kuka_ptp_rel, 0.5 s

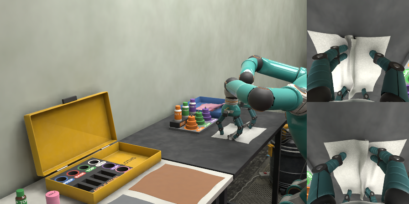R joints 141 19 -82 97 -75 82 107, 346 153 19, 3 1 -100, -100 0 -3, 57, tips 0 -37 145, 12 35 147, -12 39 147. L joints 157 115 -116 140 -79 87 53, 351 326 18, 4 1 -100, 100 0 4, 53, tips 0 37 145, 12 -32 146, -12 -34 146. Torso joints 304. Base. Camera -273 1893 597, 54 -81 -24, -83 -55 -3

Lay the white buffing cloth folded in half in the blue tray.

R: PTP_REL {A1 -0.15, A2 0.05, A3 -0.08, A4 -0.72, A5 -0.05, A6 0.13, A7 -0.79}
R: GRIP(55.3)
R: SET_middle({middle_x 0.0, middle_y -3.5, middle_z -0.8})
L: PTP_REL {A1 -0.74, A2 -1.89, A3 -0.09, A4 -1.87, A5 0.00, A6 -1.16, A7 -0.43}
L: GRIP(54.0)
L: SET_index({index_x 0.0, index_y -4.5, index_z 1.0})
L: SET_middle({middle_x 0.0, middle_y -2.2, middle_z 1.0})
